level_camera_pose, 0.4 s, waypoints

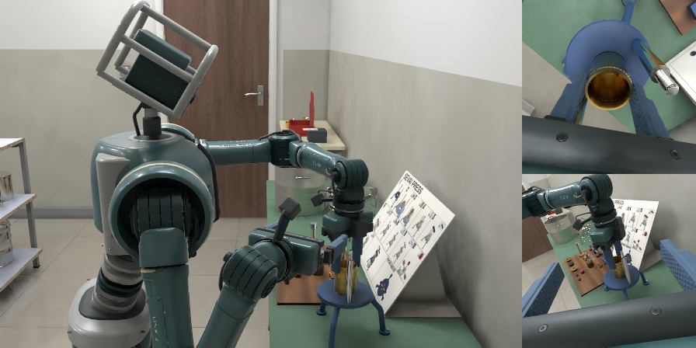R 84 331 842, 47 7 88, 88 3 -48, 110. L 191 491 1071, 0 100 0, 84 0 55, 49. Base. Camera 655, 0 26 97, 100 0 0
R521583461547507588588503452110 L548623518500600500584500555049 B500500500

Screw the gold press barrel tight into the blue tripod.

L548623518500600500583500555064
